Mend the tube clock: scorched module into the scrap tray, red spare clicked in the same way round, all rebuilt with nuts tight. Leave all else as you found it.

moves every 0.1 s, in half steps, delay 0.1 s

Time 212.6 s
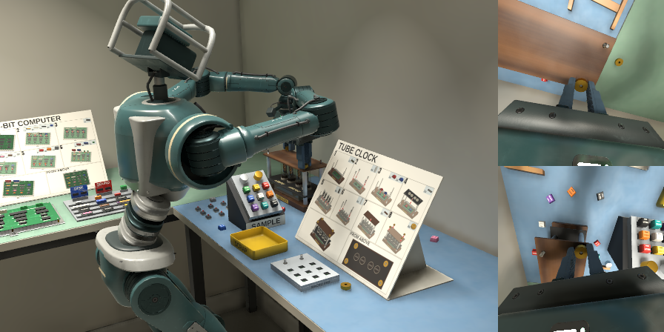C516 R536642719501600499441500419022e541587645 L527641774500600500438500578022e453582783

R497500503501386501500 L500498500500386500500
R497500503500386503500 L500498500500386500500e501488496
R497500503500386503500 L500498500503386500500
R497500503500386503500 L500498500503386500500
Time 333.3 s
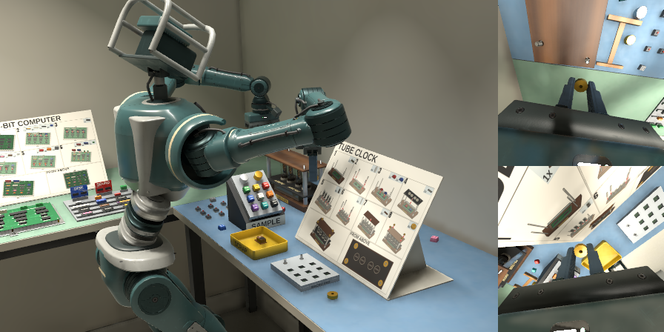C516 R537631668500600500500500400022e541576593 L505639777500600500412500453024e432573788

R504450629503440500500 L502464473500440500500
R506450629501440499500 L502480479500450500500
R509452629501440499500 L501496484500462500500
R516454627500440500500 L500510489500474500500e504492496
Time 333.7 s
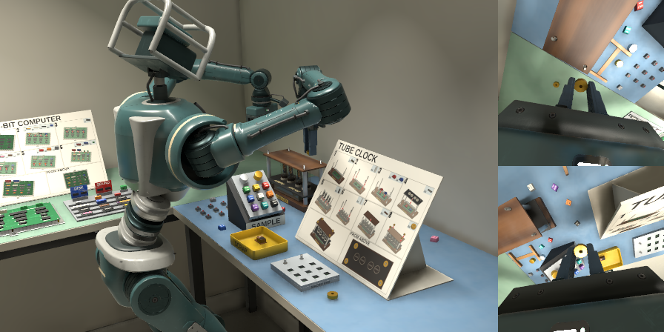C516 R539620695500600500543500410022e543571621 L505635772500600500435500424024e433570786

R525454625500442500500 L500516492500482500500
R532458615503446500500 L500510494500490500500
R539464605504452499500
R542494594503456497500 L500500500
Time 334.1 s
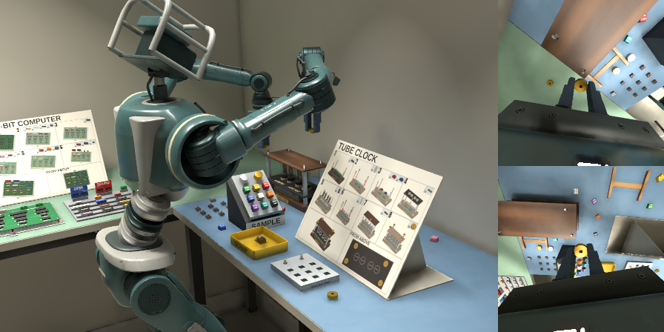C516 R543612717499600500572501431022e538571641 L505637771499600500442500418024e434569786

R542540588500458497500
R536582571500466497500
R525610543501480499500
R515608516501492499500
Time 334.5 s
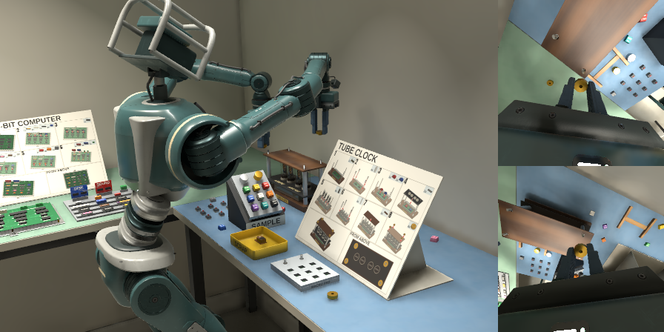C516 R551625735499600500589501454022e528581664 L505637771500600500442500419024e434569786

R508586503
R504550499
R501522499
hold
